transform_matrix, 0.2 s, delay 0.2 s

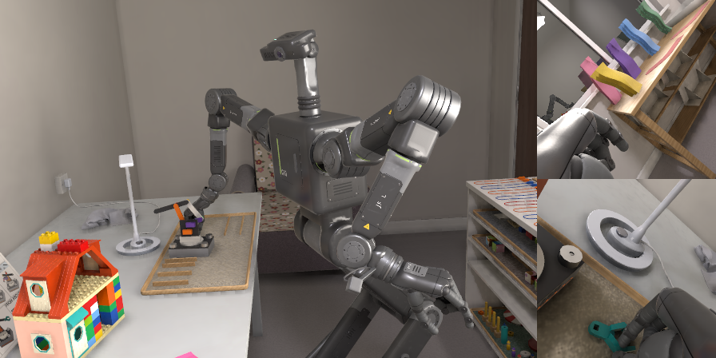R 239 -576 23, 0 0 -100, 92 -40 0, 0, tips 15 38 125, 16 57 126, 7 44 68, -10 41 60, -21 40 55. L 46 622 170, -37 25 -89, 52 -74 -42, 35, tips 15 -12 124, 15 -81 125, 7 -44 74, -10 -41 66, -22 -39 60. Base. Camera 665 1323 696, -35 -90 -24, -92 38 -7
right matrix: 0.397 0.918 0.004 0.239 0.918 -0.397 -0.003 -0.576 -0.001 0.005 -1.000 0.023; gripper: 0.000; thumb: 0.015 0.038 0.125; index: 0.016 0.057 0.126; middle: 0.007 0.044 0.068; ring: -0.010 0.041 0.060; little: -0.021 0.040 0.055
left matrix: 0.767 0.522 -0.375 0.046 0.625 -0.740 0.248 0.622 -0.148 -0.424 -0.893 0.170; gripper: 0.035; thumb: 0.015 -0.012 0.124; index: 0.015 -0.081 0.125; middle: 0.007 -0.044 0.074; ring: -0.010 -0.041 0.066; little: -0.022 -0.039 0.060
base: 0.000 0.000 0.000

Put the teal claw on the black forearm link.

right matrix: 0.480 0.877 0.006 0.222 0.877 -0.480 -0.003 -0.579 0.000 0.007 -1.000 0.023; thumb: 0.016 0.044 0.123; index: 0.017 0.051 0.124; middle: 0.006 0.044 0.069
left matrix: 0.767 0.521 -0.375 0.046 0.625 -0.741 0.247 0.622 -0.149 -0.424 -0.893 0.170; middle: 0.006 -0.044 0.073; ring: -0.010 -0.041 0.065; little: -0.021 -0.039 0.060
